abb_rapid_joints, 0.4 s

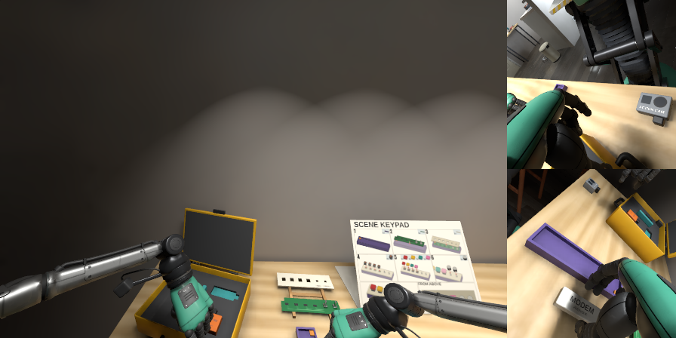R joints 25 91 -58 111 121 -38 -78, 324 -326 843, 0 -1 -100, 33 95 -1, 44, tips 15 17 124, 24 76 125, 7 76 125, -10 41 66, -21 40 59. L joints 86 26 -101 78 124 -81 -103, 414 46 919, 0 0 -100, 85 53 0, 50, tips 15 -2 124, 15 -91 126, 6 -43 74, -10 -40 65, -21 -39 59. Torso joints 320. Base. Camera 116 -23 1423, 93 -25 -28, -25 -97 1
T_ROB_R: MoveAbsJ [24.7,90.7,-57.9,110.7,120.7,-37.9,-78.1], vmax, fine, tool0;
T_ROB_R: g_MoveTo 44.1;
T_ROB_R: Set_thumb [14.8,17.3,124.4];
T_ROB_R: Set_index [23.9,76.4,125.5];
T_ROB_R: Set_middle [6.5,76.5,124.9];
T_ROB_R: Set_ring [-10.2,40.5,66.0];
T_ROB_R: Set_little [-21.3,39.6,59.1];
T_ROB_L: MoveAbsJ [86.1,26.1,-101.3,78.2,124.1,-80.7,-102.9], vmax, fine, tool0;
T_ROB_L: g_MoveTo 50.3;
T_ROB_L: Set_thumb [14.8,-1.9,124.4];
T_ROB_L: Set_index [15.2,-91.2,125.6];
T_ROB_L: Set_middle [6.2,-43.2,73.8];
T_ROB_L: Set_ring [-9.9,-40.2,65.3];
T_ROB_L: Set_little [-21.2,-39.3,58.7];
Set_torso [319.7];
Set_base [0.0,0.0,0.0];

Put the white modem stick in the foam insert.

T_ROB_R: MoveAbsJ [24.8,90.8,-57.9,110.9,120.4,-37.8,-77.7], vmax, fine, tool0;
T_ROB_R: g_MoveTo 44.2;
T_ROB_R: Set_thumb [14.9,17.0,124.3];
T_ROB_R: Set_middle [6.5,76.0,124.8];
T_ROB_R: Set_ring [-10.3,40.3,65.2];
T_ROB_R: Set_little [-21.0,39.6,59.1];
T_ROB_L: MoveAbsJ [85.1,24.9,-106.0,84.5,117.6,-88.3,-120.4], vmax, fine, tool0;
T_ROB_L: g_MoveTo 50.6;
T_ROB_L: Set_thumb [14.6,-2.1,124.5];
T_ROB_L: Set_index [15.4,-91.1,125.6];
T_ROB_L: Set_middle [6.2,-43.3,73.9];
T_ROB_L: Set_ring [-9.9,-40.1,66.2];
T_ROB_L: Set_little [-20.9,-39.3,58.8];
